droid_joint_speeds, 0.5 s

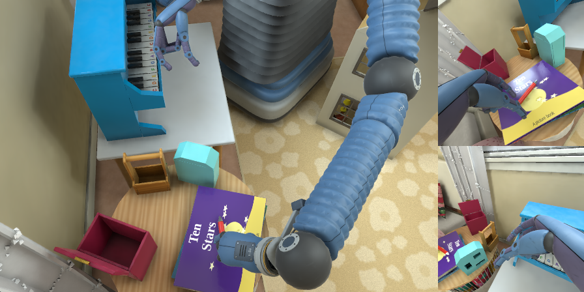R joints 47 7 -49 122 -8 -98 98, 671 119 696, 38 55 -74, 82 -57 0, 31, tips 15 8 144, 15 73 143, 6 35 80, -8 32 70. L joints 63 35 -21 56 77 -90 -57, 885 486 545, -18 -9 -98, -52 85 2, 20, tips 16 -15 144, 15 -65 142, 6 -36 80, -9 -32 71. Torso joints 148. Camera 1060 572 1301, -39 -33 -86, -66 76 1

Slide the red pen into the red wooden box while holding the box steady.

[0.10, -0.08, -0.02, -0.14, -0.01, -0.08, -0.01, 0.75, 0.000, 0.000, 0.000, 0.000, 0.000, 0.000, 0.000, 0.000, 0.000, 0.000, 0.000, 0.000, 0.09, -0.10, 0.08, -0.32, 0.01, 0.10, 0.36, 0.84, 0.000, 0.000, 0.000, 0.000, 0.000, 0.000, 0.000, 0.000, 0.000, 0.000, 0.000, 0.000, -0.001]
